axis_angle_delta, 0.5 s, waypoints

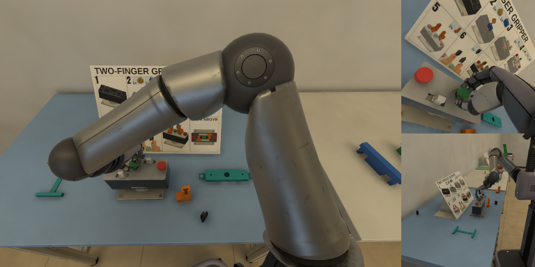R 427 58 123, 0 0 -100, 80 -60 1, 17, tips 13 25 104, 20 54 105, 5 53 105, -8 35 48. Base. Head -20 49. Camera 124 -27 540, 62 -23 -75, -34 -94 0

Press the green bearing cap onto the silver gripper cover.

position: 0.0 -0.1 -0.4; gripper: 0.2; thumb: 0.2 1.6 -0.6; index: -0.2 -1.0 -0.3; middle: 0.0 -0.8 -0.3; ring: 0.0 0.1 -0.1
base: 0.0 0.0 0.0
